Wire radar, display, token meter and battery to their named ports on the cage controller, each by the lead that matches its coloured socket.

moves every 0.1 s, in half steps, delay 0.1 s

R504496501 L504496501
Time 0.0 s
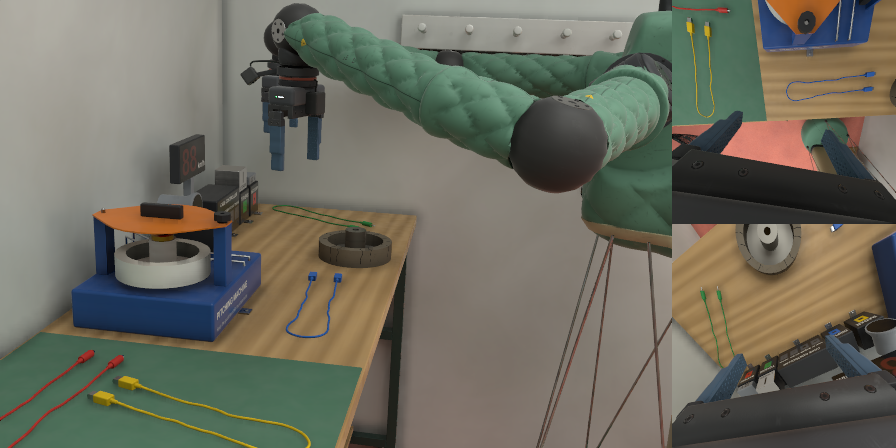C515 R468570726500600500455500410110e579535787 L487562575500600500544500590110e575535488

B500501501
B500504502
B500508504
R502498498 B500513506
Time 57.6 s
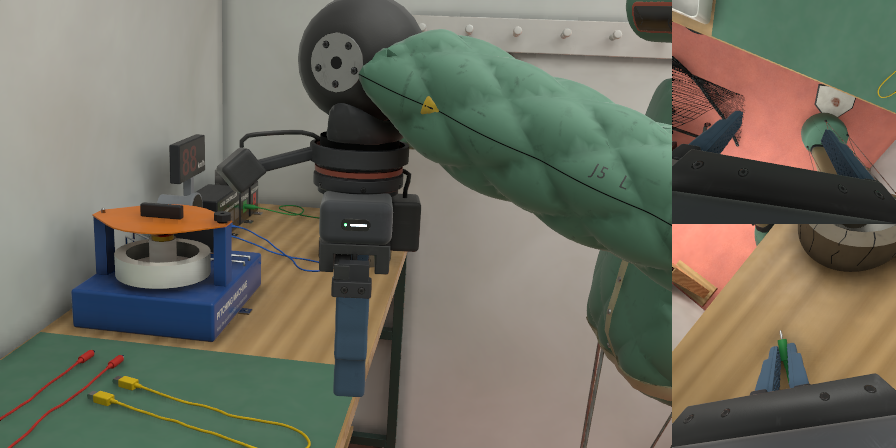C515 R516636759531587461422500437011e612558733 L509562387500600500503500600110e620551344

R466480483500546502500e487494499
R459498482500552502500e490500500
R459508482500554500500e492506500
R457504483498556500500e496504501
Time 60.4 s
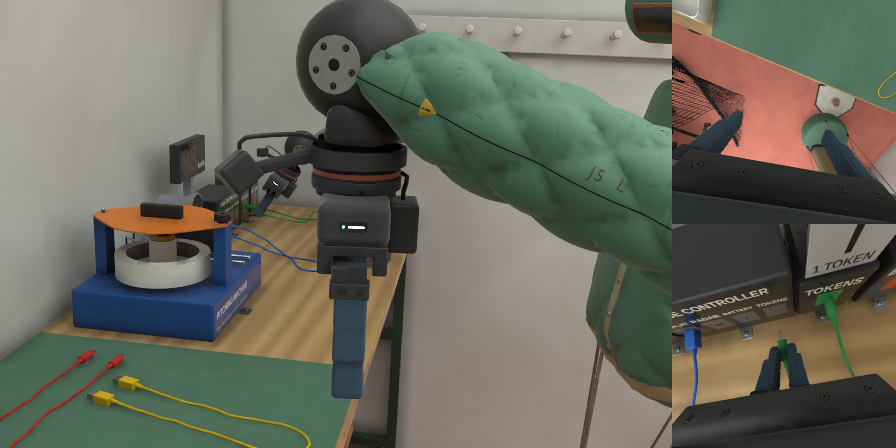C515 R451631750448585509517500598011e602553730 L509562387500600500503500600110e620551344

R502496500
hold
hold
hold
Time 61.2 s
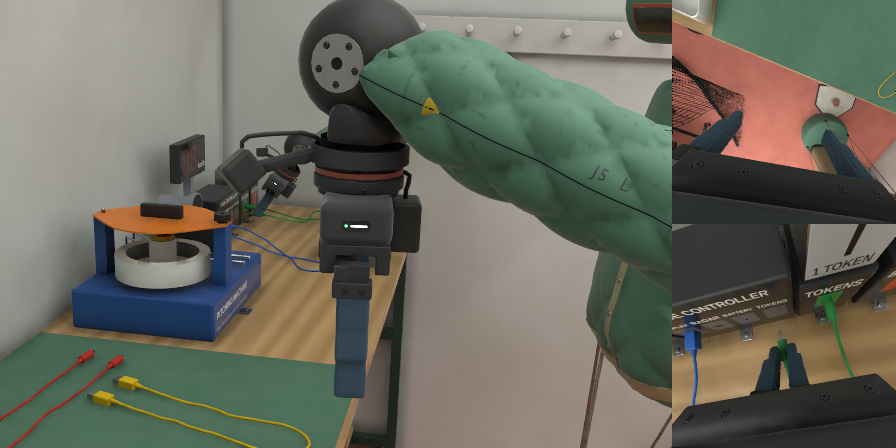C515 R451631750448585509517500599011e602553730 L509562387500600500503500600110e620551344

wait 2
R500496500
R496496499
R492496500
R490496500
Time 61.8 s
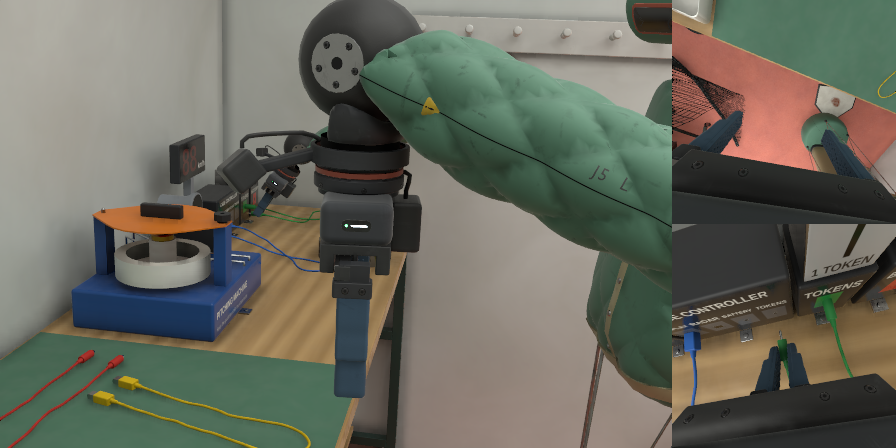C515 R451631750448585509517500599011e601553730 L509562387500600500503500600110e620551344

R490496500
R490496500
R490496502
R490496502
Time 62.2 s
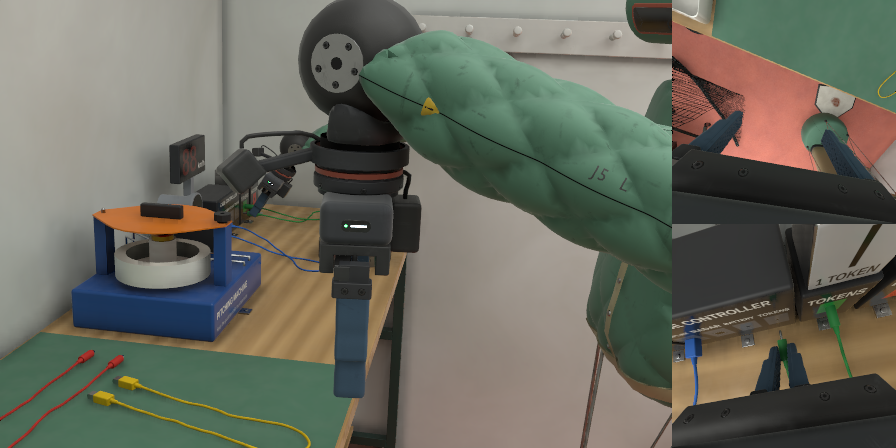C515 R448631750448585509517500599011e599553729 L509562387500600500503500600110e620551344

R490498500
R490496500
R492496500
R492496502
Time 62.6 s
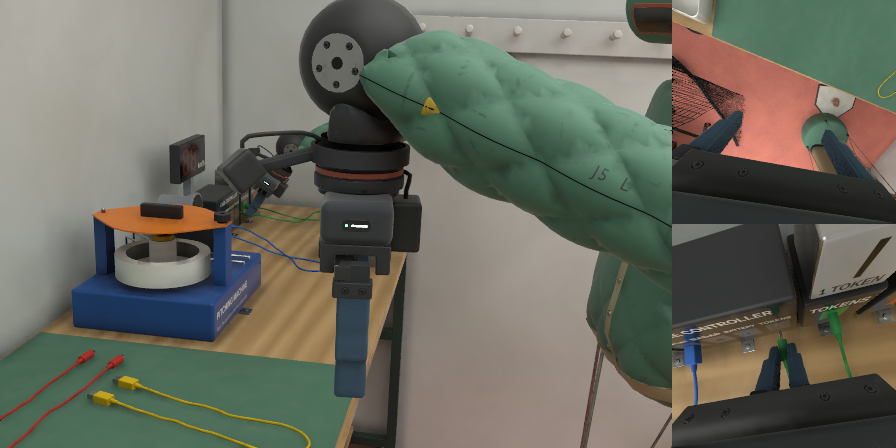C515 R445631751448585509517500599011e596553728 L509562387500600500503500600110e620551344

R492496502
R492496500
R490496502
R490496502
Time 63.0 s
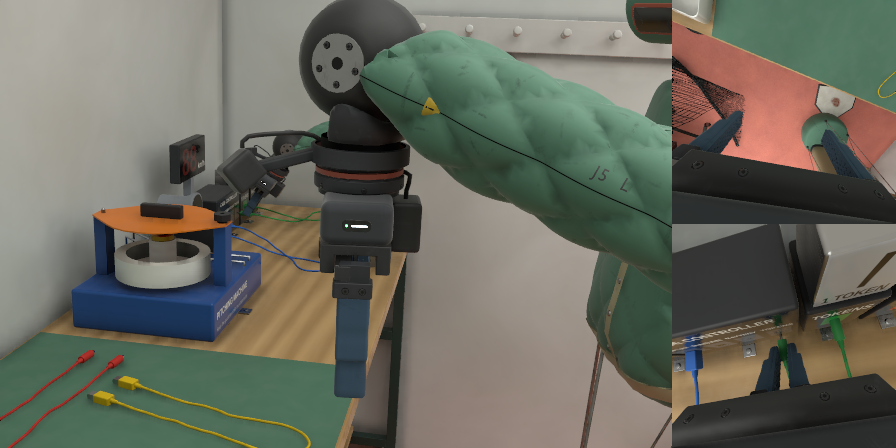C515 R444631751448585509517500599011e594553727 L509562387500600500503500600110e620551344

R488496503
R488496503
R488496503
R486496503
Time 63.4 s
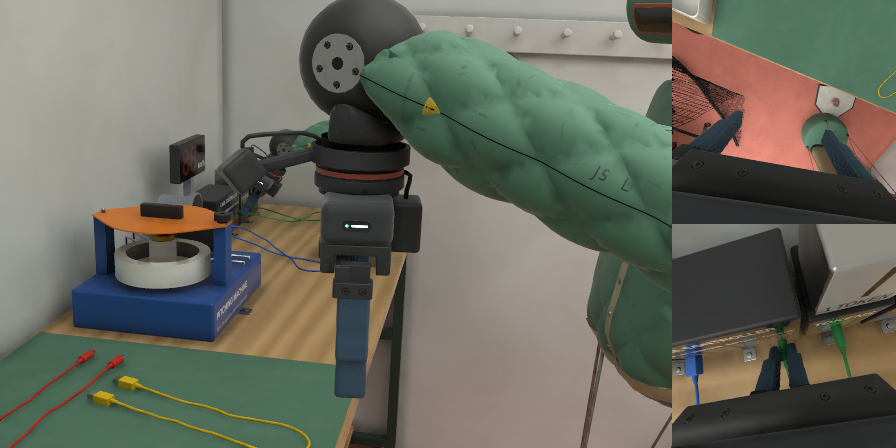C515 R442631751449586509517500599011e591553727 L510562387500600500503500600110e620551344

R484496503
R484496503
R479496505
R475498506
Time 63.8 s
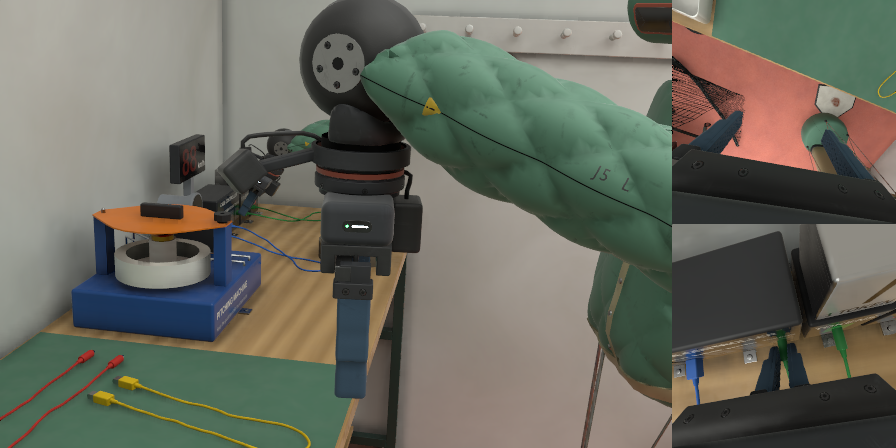C515 R441631752450586508517500599011e589553726 L510562386500600500503500600110e620551344

R500498500500500502500
R500498500501500506500
hold
R498498498500500502500
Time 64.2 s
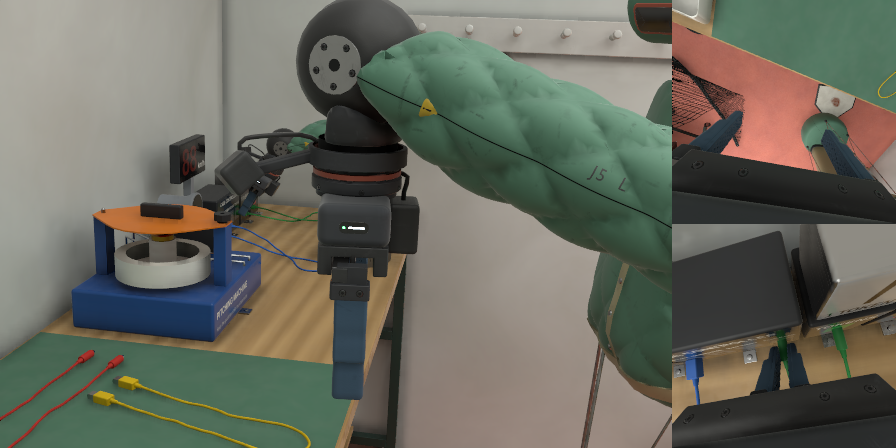C515 R441631752450586508517500599011e590553726 L509562386500600500503500600110e620550344

hold
hold
R495496497501500506500
hold
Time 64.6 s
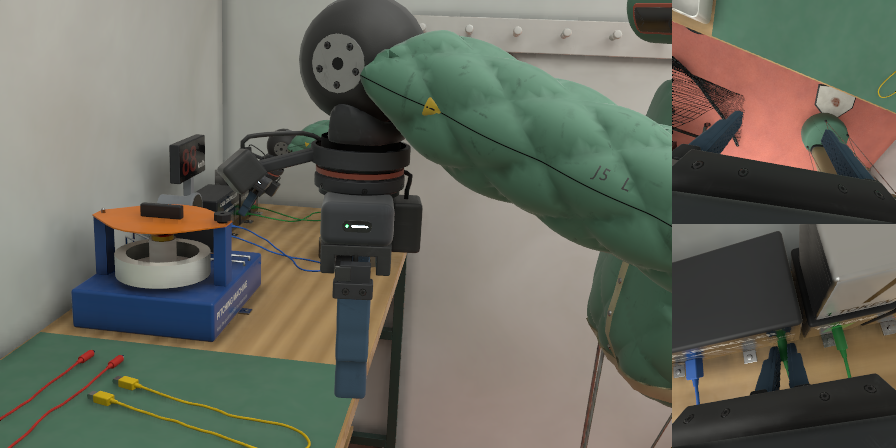C515 R441631752450586508517500599011e590553726 L509562386500600500503500600110e620551344

hold
hold
hold
R502496500500500500500
hold
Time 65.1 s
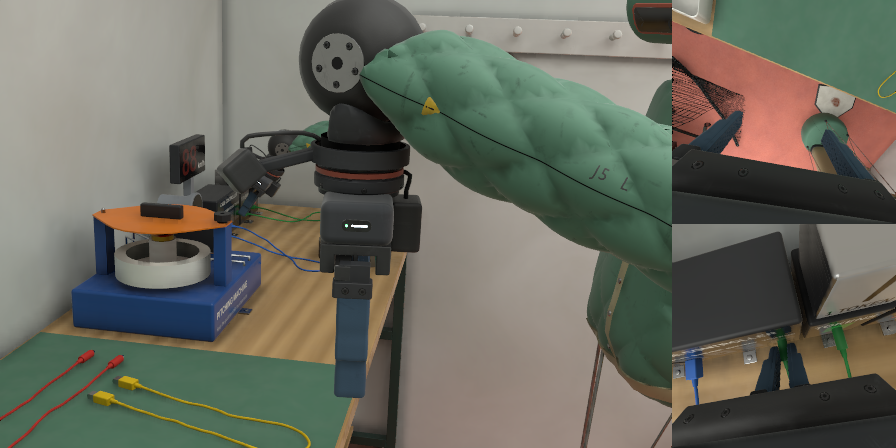C515 R441631752449586509517500599011e591553726 L509562387500600500503500600110e620551344

hold
hold
R502496500
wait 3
R504496499500500500516
hold
hold
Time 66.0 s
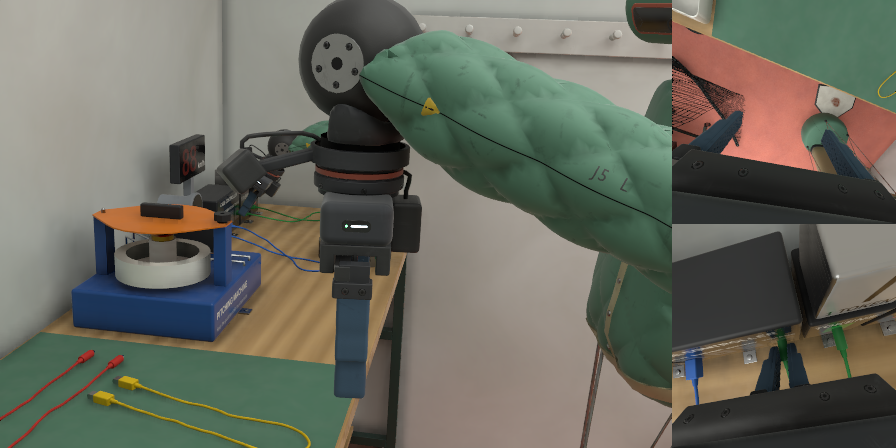C515 R441631752449586509517500599011e591554726 L509562387500600500503500600110e621551344

hold
hold
hold
R504492499
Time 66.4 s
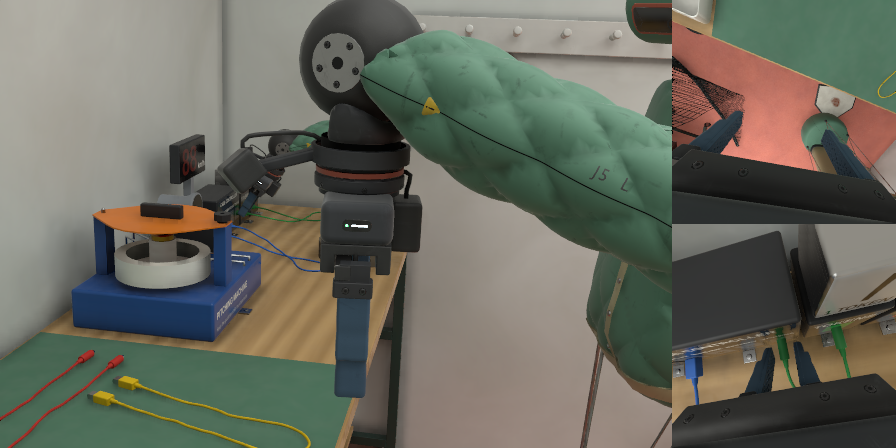C515 R441631752449586509517500599027e591554727 L509562387500600500503500600110e620551344

R512476497500500502500
R523456491
R540440467
R549434436500502500500
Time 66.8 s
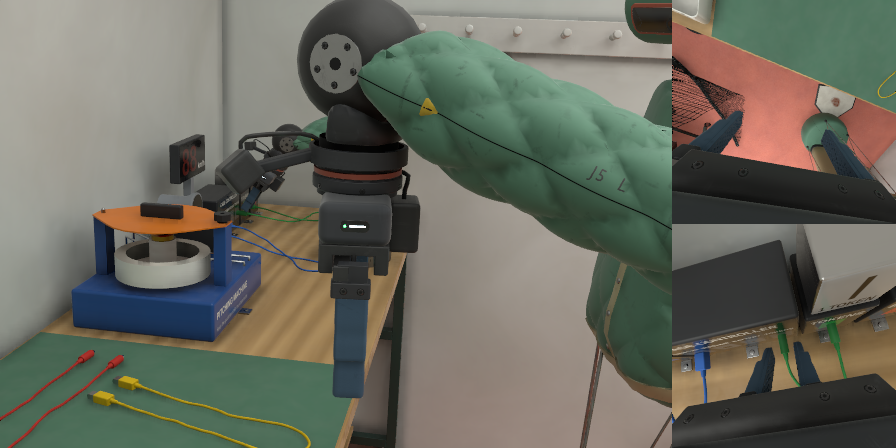C515 R444625750448585509517500599027e595553728 L509562387500600500503500600110e620551344

R552444409500504498500
R549454387500504498500
R545464378500504498500e522494505
R544468374499504496503e515490503
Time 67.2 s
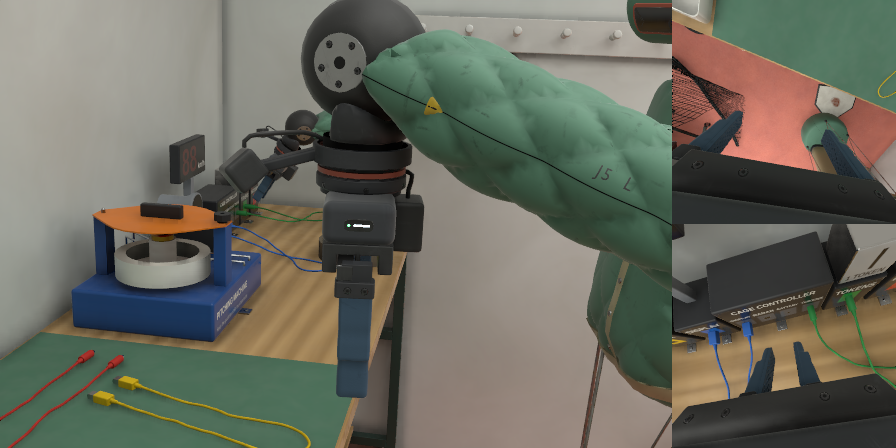C515 R455615730449585511520500598027e607551731 L510562386500600500503500600110e621551344

R542472372e506488501
R541474368497504497500
R538476367
R534480368500504498500
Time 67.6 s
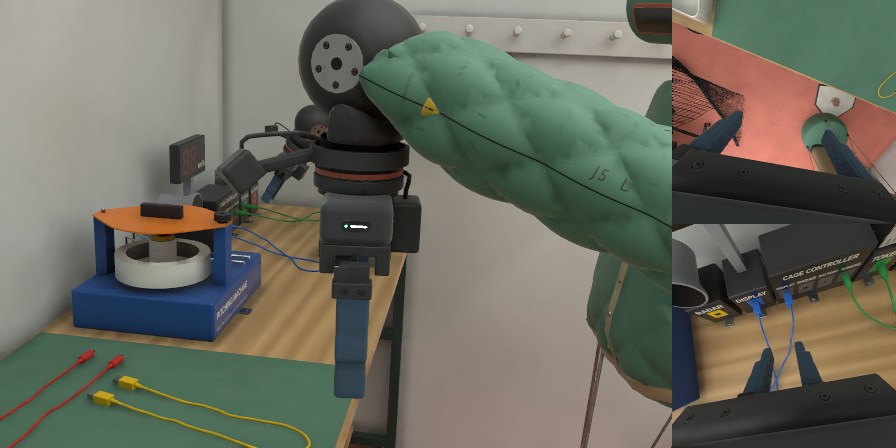C515 R463609704451586512523500597030e611550732 L509562386500600500503500600110e620551344

R530482366500504498500
R524486368500504498500e448476485
R522488366500504498500e438470481
R518488367500504498500e429470477
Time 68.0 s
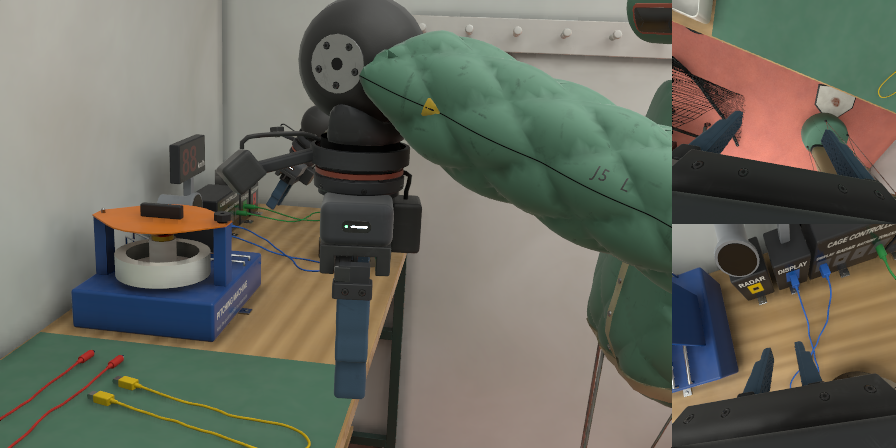C515 R468606676452587513526499597030e606548731 L509562386500600500503500600110e620551344

R518492365498504498500e420474470
R513492364498504500503e410474464
R512496368500504500500e405474459
R509496365500504500500e397470451
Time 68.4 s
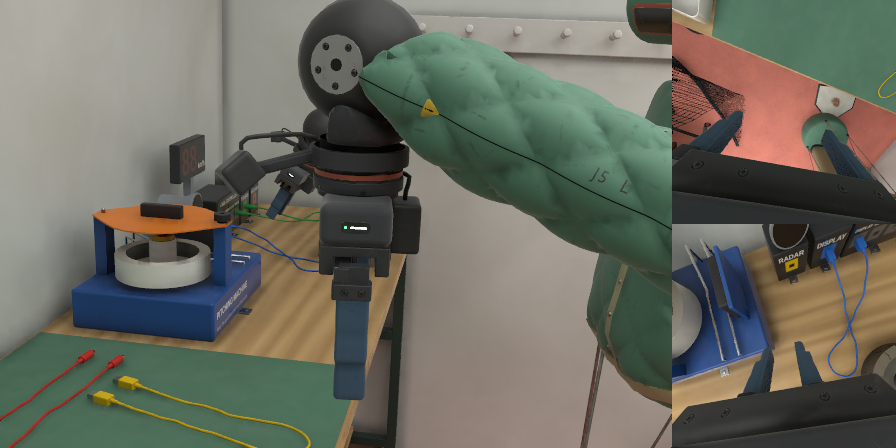C515 R471604643453587515529500596033e587541724 L509562386500600500503500600110e620551344

R506498370e395472443
R505498366498504500500e389472432
R504500368498504500500e390474426
R502502369500504500500e388478418
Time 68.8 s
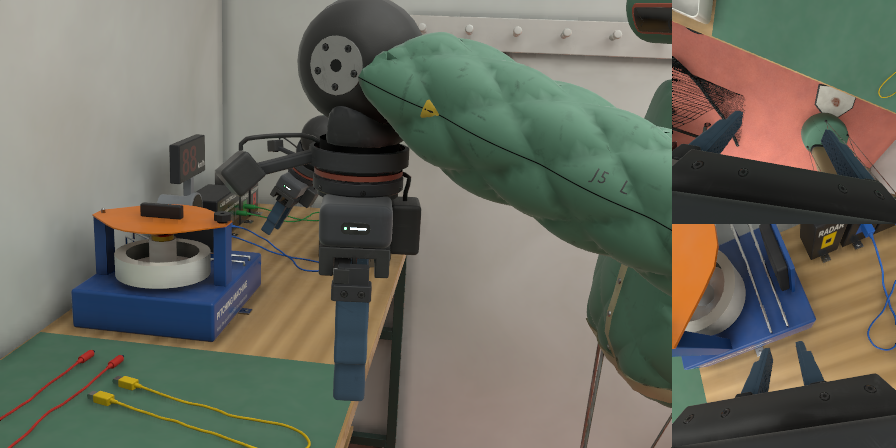C515 R472604619453587516532500595033e571536715 L509562386500600500503500600110e620551344

R498502369500504500500e388484410
R495504366500504502503e388484402
R492506371500504502500e395488396
R490508369500504502500e398494387
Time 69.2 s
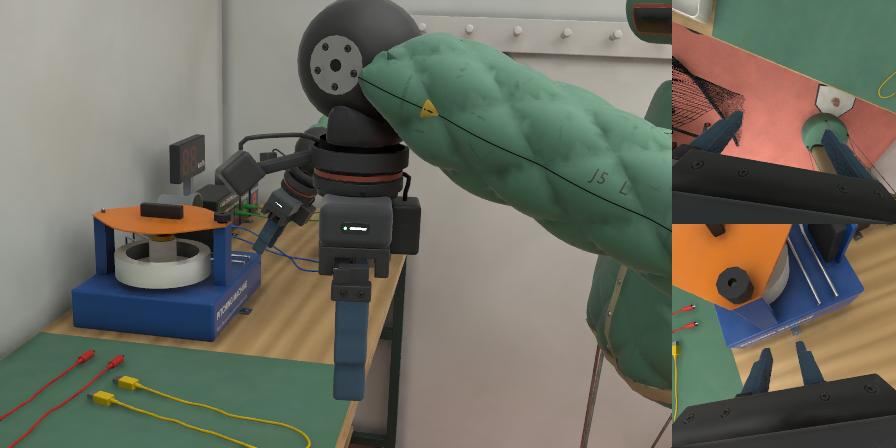C515 R470606587453586518535499594036e543530691 L509562386500600500503500600110e620551344

R484508372498504502500e405502384
R480512371498504502500e409504377
R475516376500504502500e417510373
R469518376500504502500e424514369
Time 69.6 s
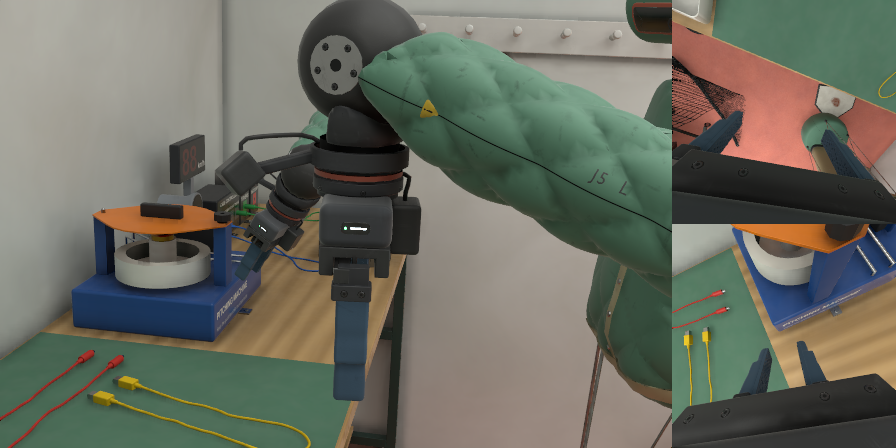C515 R466609563453586520538500593036e529530673 L509562386500600500503500600110e620551344

R458524376501504504500e430522366
R450528382501504504503e438530366
R439532390501504504500e447534370
R430538403501504504500e457540376
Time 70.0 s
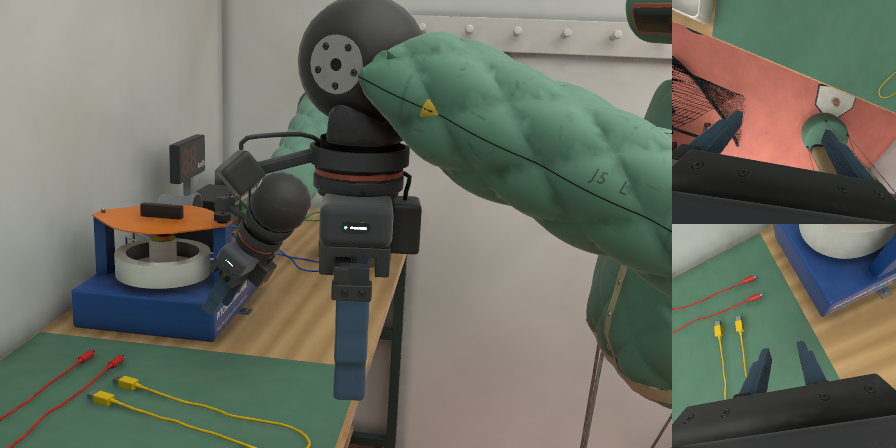C515 R457615537452585522541499591036e514533646 L509562386500600500503500600110e620551344

R421542409501504506500
R418544414501504506500
R422540423501502506500
R435534436499502506500
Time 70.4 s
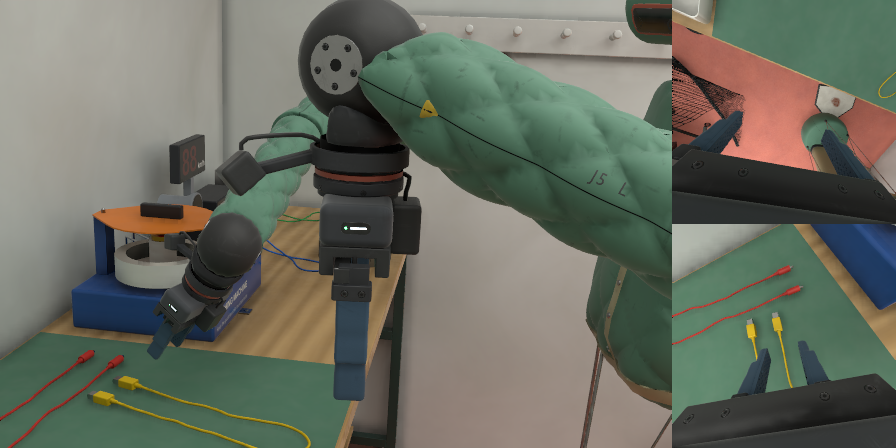C515 R440624517451583525544499590039e507541622 L509562386500600500503500600110e620551344

R451522455
R470512474501502504500
R484502491
R498500498
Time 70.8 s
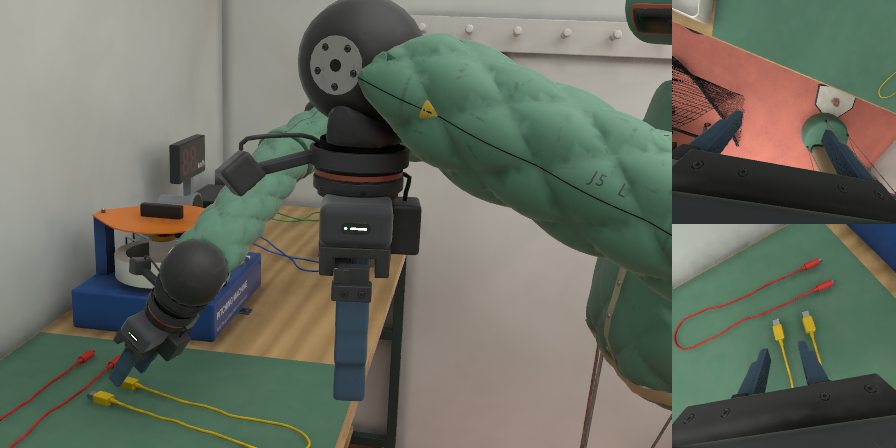C515 R430629508449582527545499589039e504547606 L509562386500600500503500600110e620551344

hold
hold
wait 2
R501498504
R501498506
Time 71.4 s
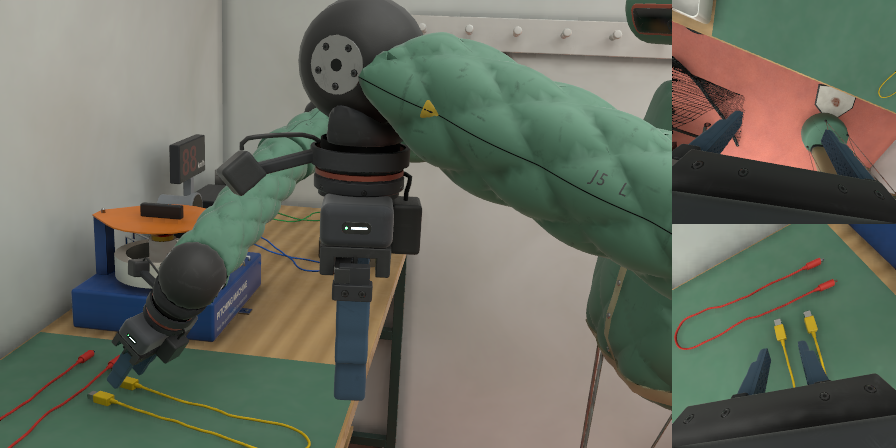C515 R430629508449582526545500589039e504547607 L509562386500600500503500600110e620551344

hold
hold
hold
R493502504500498500497
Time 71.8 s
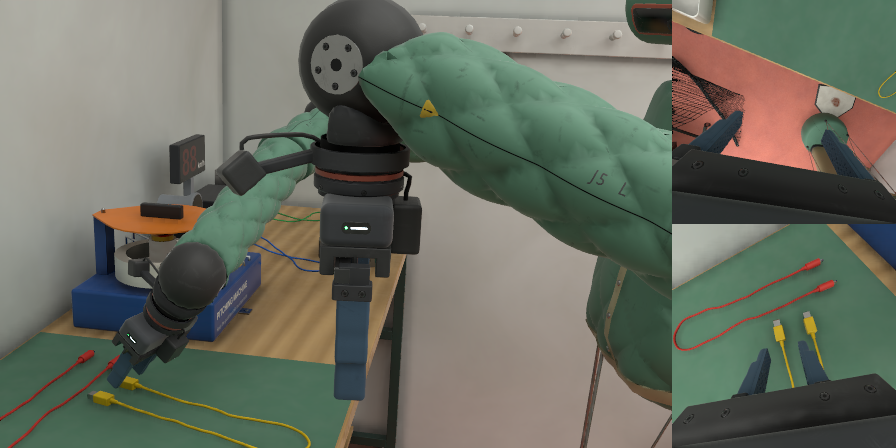C515 R430630508449582526545500589039e504547607 L509562386500600500503500600110e620551344

R481510508500496500494
R472518512500496500500
R468520513498496500500e499520486
R472522510498496500500e499522484
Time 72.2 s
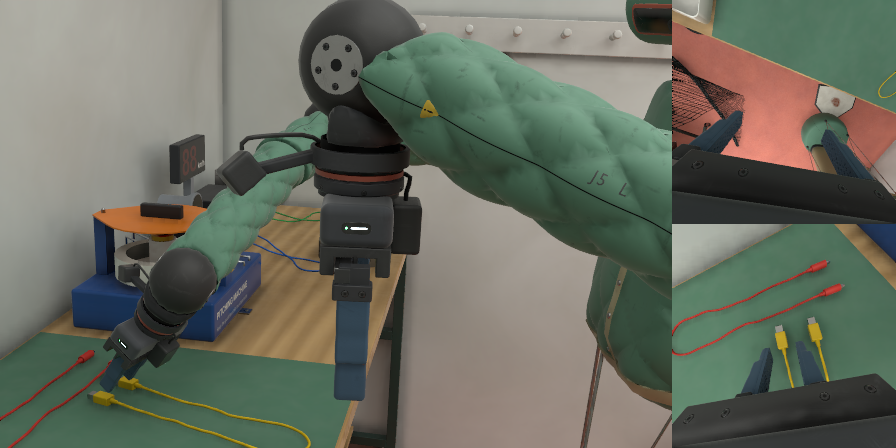C515 R426633510448582525543499590033e504549607 L509562386500600500503500600110e620551344

R477524509500496500500
R489524506
R497522505500498502497
R500512502
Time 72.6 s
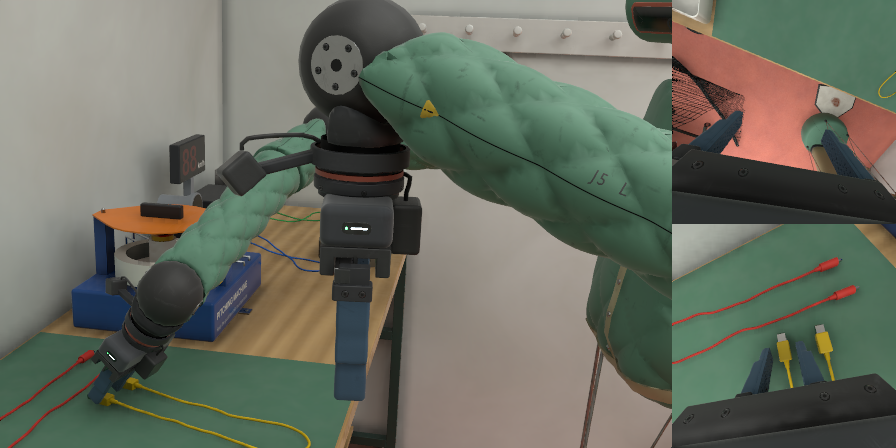C515 R421639511448582524541500591033e504553606 L509562386500600500503500600110e620551344

R500506502
hold
hold
R502496502500500500470
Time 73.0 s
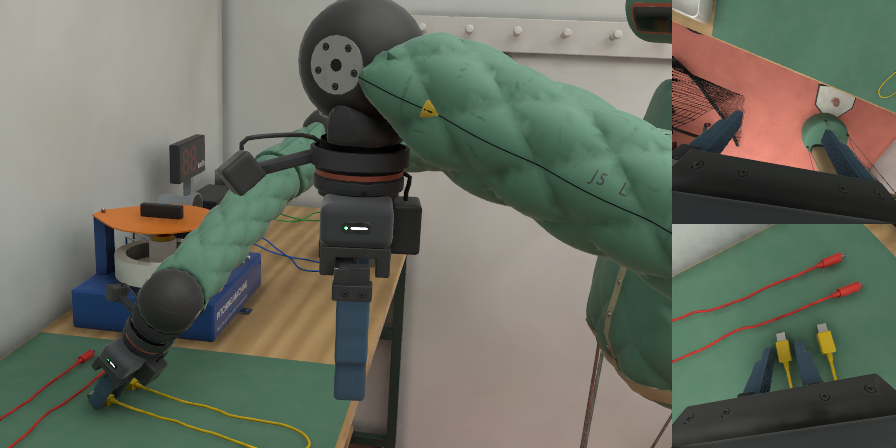C515 R421640511447582524541500591030e504554606 L509562386500600500503500600110e620551344

hold
R502496502
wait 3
R502474502
R505450505
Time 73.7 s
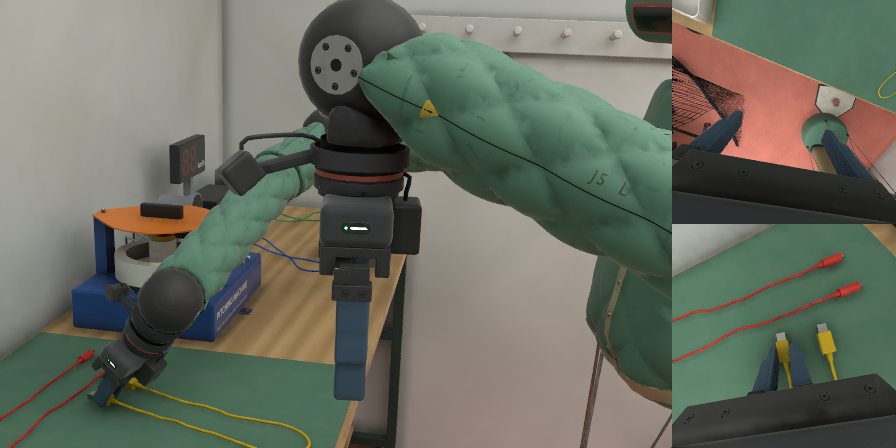C515 R421640511447582524541500591015e504554606 L509562386500600500503500600110e620551344

R524428523
R549420545500498500500
R567414563500496500500
R578418575500496500500e519446586
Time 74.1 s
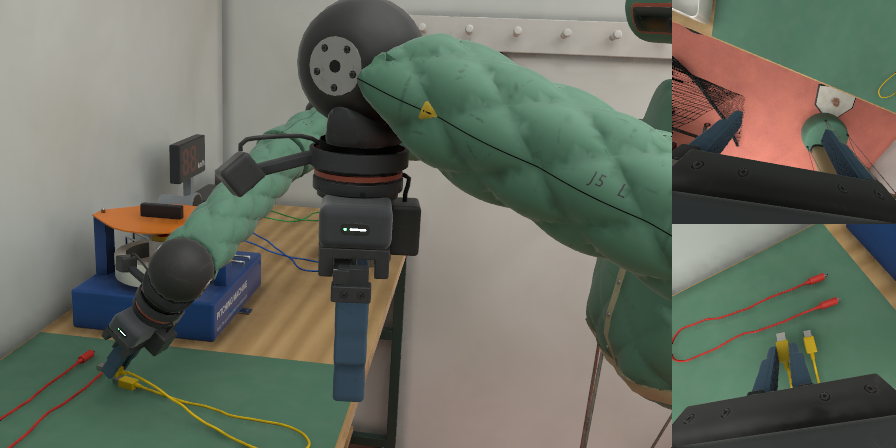C515 R426628515447581523540500592015e505546614 L509562386500600500503500600110e620551344

R583426580500496500500e523448585
R585430580500496500500e530448590
R586432584502496500500
R585436590502496500500
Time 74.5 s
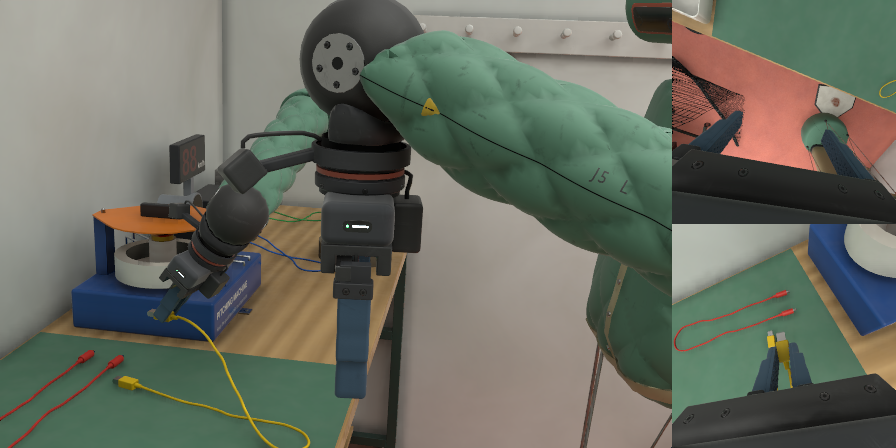C515 R445610533445581521536501593015e513530641 L509562386500600500503500600110e620551344

R578440595500496500500
R574446603500496500500e550472600
R571452611502496502500e560472606
R566460615502496502500e564484605
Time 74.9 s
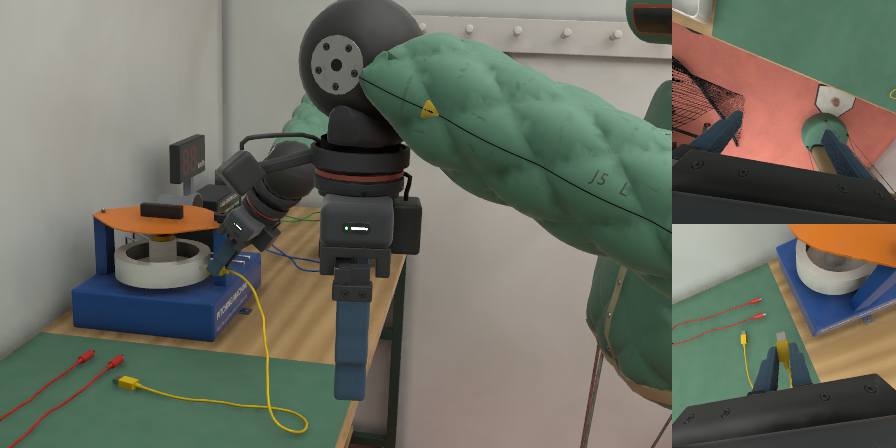C515 R459600550444580520534501594015e522524659 L509562386500600500503500600110e620551344

R559468620500496500500e574494613
R552472626500496500500e583502615
R545482631502496500500e588514612
R537490631502496500500e593520607
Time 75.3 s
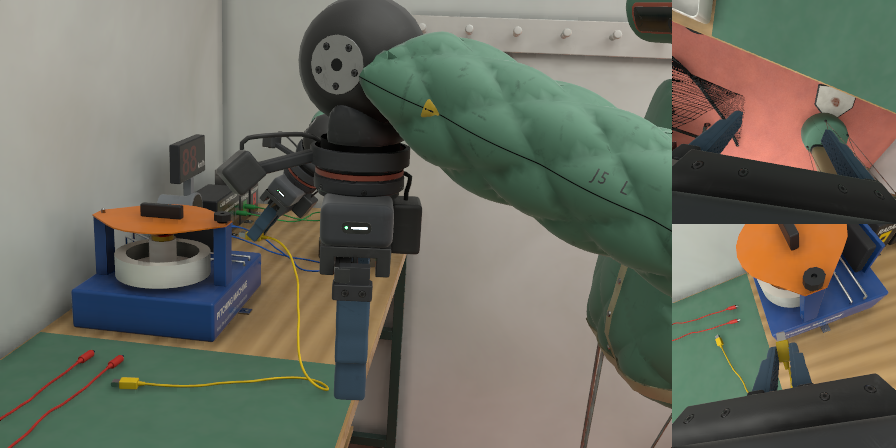C515 R471593575442580518531501595015e539521683 L509562386500600500503500600110e620551344

R525500634500496498500e601528607
R515508634500496500500e601536595
R500518633500496500500e596542583
R488526632500494500500e592548572
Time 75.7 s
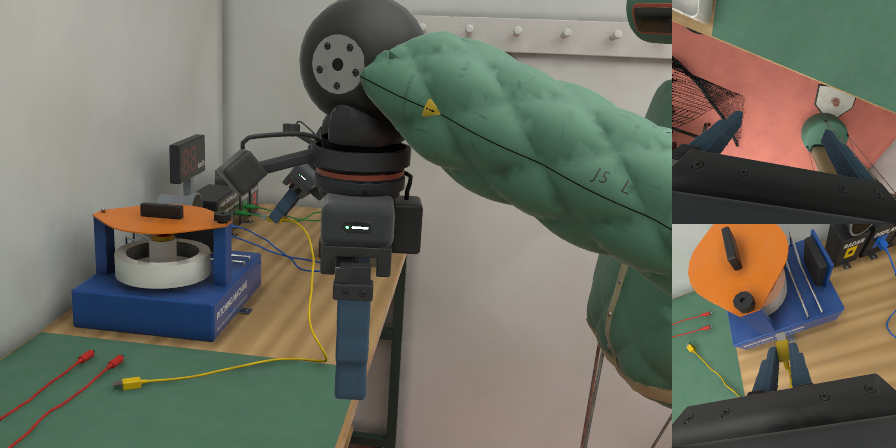C515 R477593602442580516527500596015e561527706 L510562386500600500503500600110e620551344

R474536626e578544557
R466544624500496500500e567544545
R457548614500496500500e548540531
R449554612500494500500e536538523
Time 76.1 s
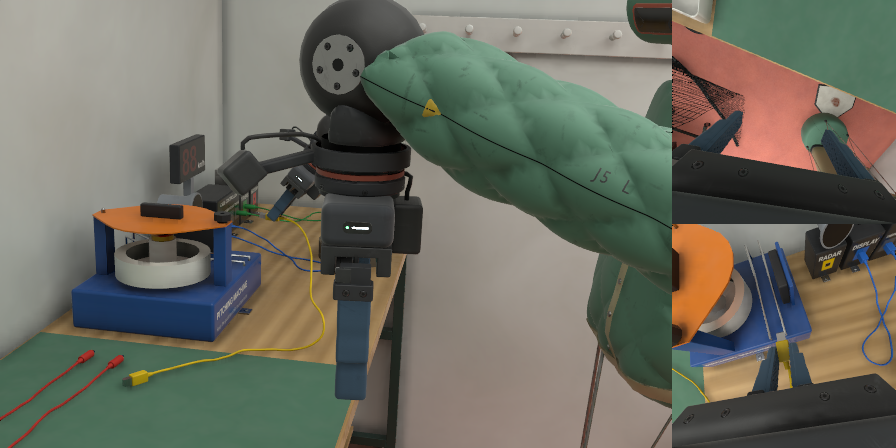C515 R472600629442580514524500597015e580536720 L510562386500600500503500600110e620551344

R443556605e519532514
R440560601500496500500e505524505
R436562600500496500500e496520501
R433558597500496500500e487520497
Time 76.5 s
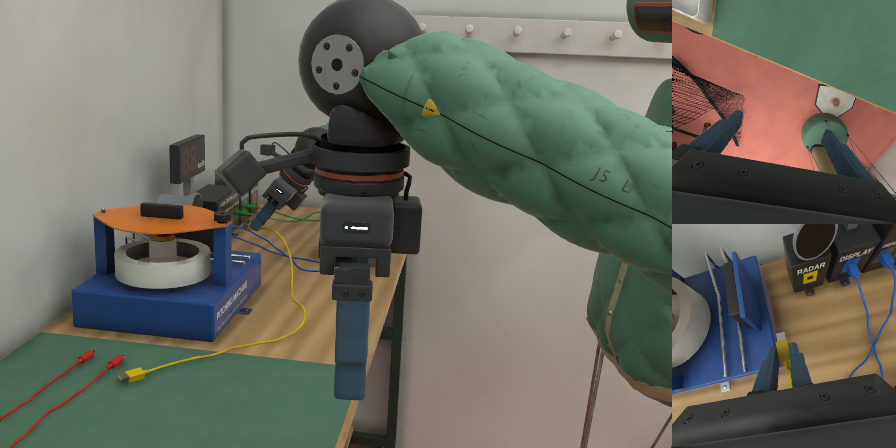C515 R458614654442581512520500598015e587544724 L509562386500600500503500600110e620551344

R431560595500496500500e476518491
R429556587500496502500e462514484
R431544566
R439528538
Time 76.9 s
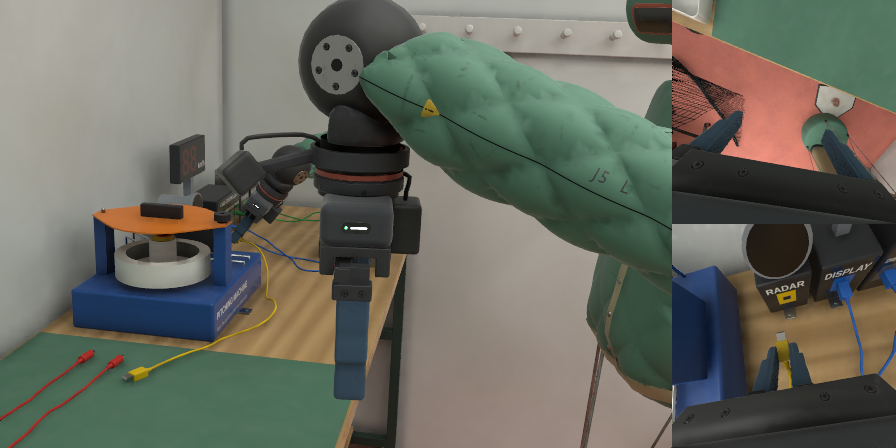C515 R445626671442581510518500598015e584547723 L509562386500600500503500600110e620551344

R456516516500500500500
R476504503
R492498500
hold
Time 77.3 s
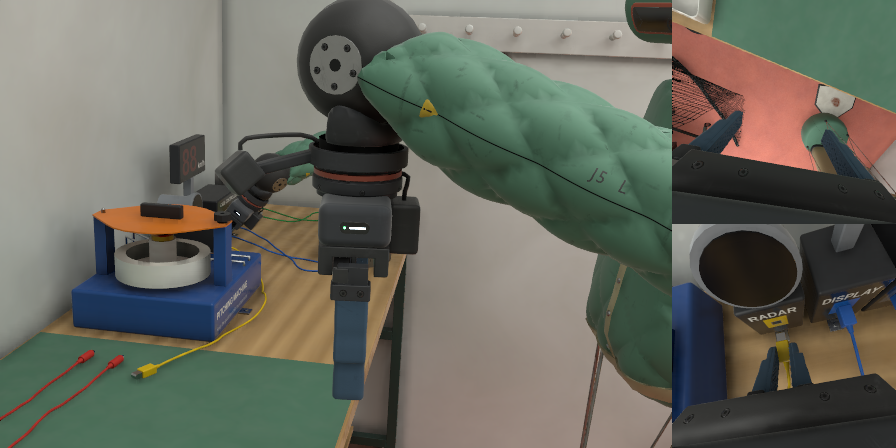C515 R435631677442581510517500598015e578548720 L509562386500600500503500600110e620551344

hold
hold
hold
hold
R502498500
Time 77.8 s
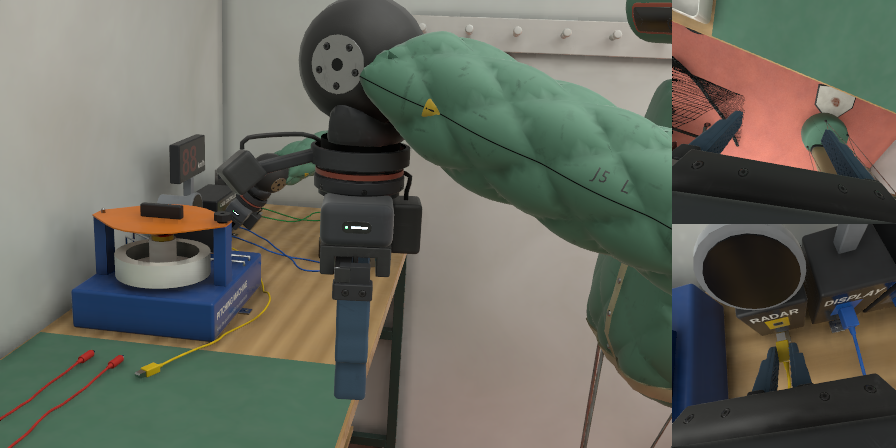C515 R435631676442581510517500598015e578548720 L509562386500600500503500600110e621551344

hold
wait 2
R500498502
R495498503500498500500
R491498504
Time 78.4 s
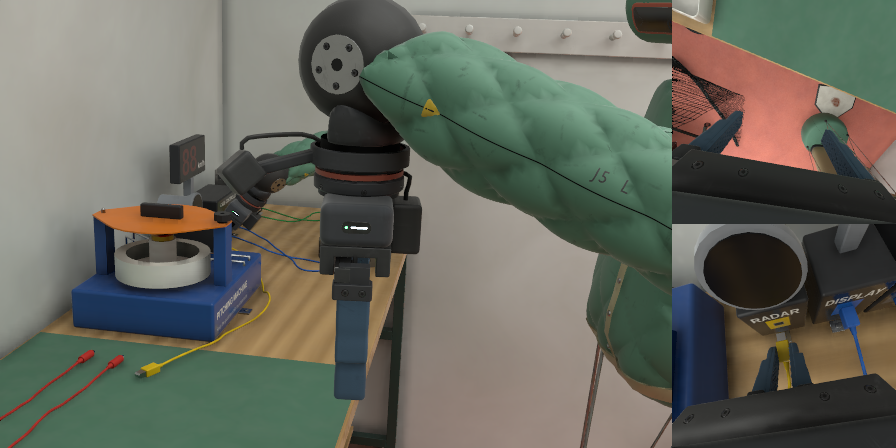C515 R434631676442581510517500599015e577548720 L509562386500600500503500600110e621551344

R490498502
R492498502
R492498502
R493496504
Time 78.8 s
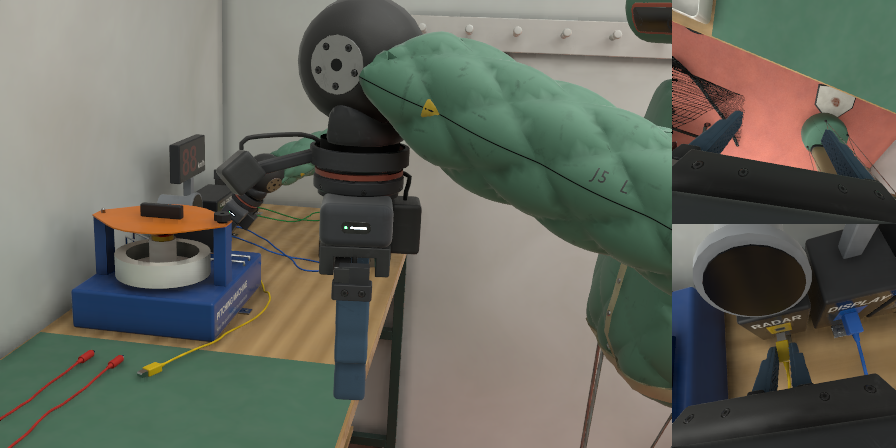C515 R432631677442581510516500599015e575548719 L509562386500600500503500600110e621551344

R491496504
R490498502
R490496502
R490498502e477498487
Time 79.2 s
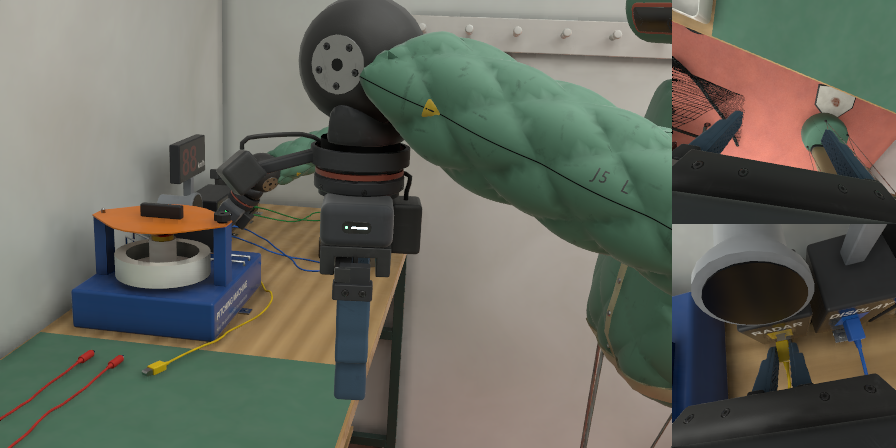C515 R430631677442581510516500599015e574548718 L509562386500600500503500600110e621551344

R489498505e477498487
R489498505e481496488
R485498505e477502487
R485498505
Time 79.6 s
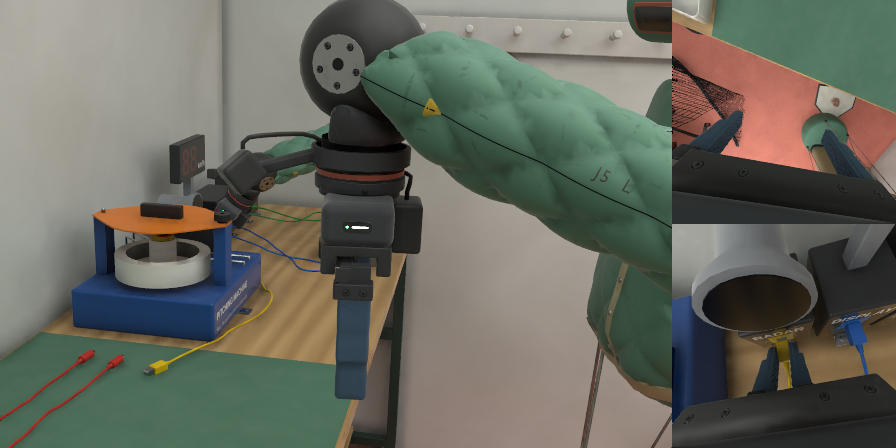C515 R428631677442581510516500599015e572547717 L510562386500600500503500600110e620551344

R484498503
R480498504
R477498507
R475498508
